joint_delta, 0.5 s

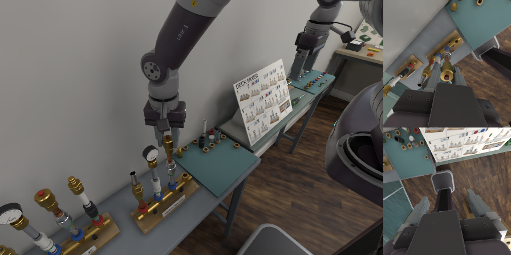R joints -13 1 20 125 0 34 13, 327 -125 383, 0 0 -100, 0 -100 0, 94. L joints 23 33 25 87 1 35 -74, 454 354 283, 0 -1 -100, -77 -64 0, 31. Torso joints 945. Base. Camera 124 585 677, 54 -53 -65, -69 -72 1

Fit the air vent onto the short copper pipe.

L500503502500500495500469 B500500500
